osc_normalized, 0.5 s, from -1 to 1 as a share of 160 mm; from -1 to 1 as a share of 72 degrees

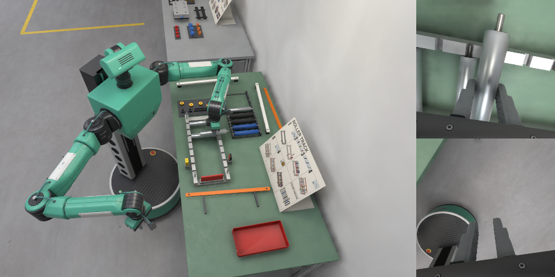R 489 -479 192, 0 0 -100, -2 -100 0, 22. L 479 184 105, 0 0 -100, 62 -78 0, 29. Base. Camera 908 -717 1350, -28 54 -80, 87 49 3

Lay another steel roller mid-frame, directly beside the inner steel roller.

[0.000, -0.003, -0.002, 0.000, 0.000, 0.000, 0.59, -0.057, -0.153, 0.007, 0.000, 0.000, 0.000, 1.00, 0.000, 0.000, 0.000]
